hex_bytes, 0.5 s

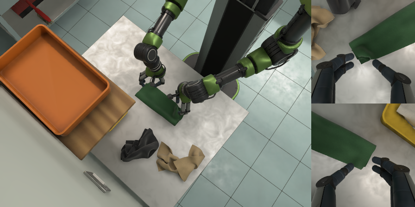R -35 1244 470, -25 95 -17, -96 -23 15, 42, tips 0 -30 146, 12 29 147, -12 28 147. L 109 1244 355, -14 95 -27, -28 23 93, 42, tips 0 30 145, 12 -29 146, -12 -29 147. Base. Camera 2141, 0 96 28, 100 0 0

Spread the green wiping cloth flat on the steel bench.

8878408238ED6E5C11AAC8008008008008008008008008008867C182470F6D13EAA97800800800800800800800800800800800800
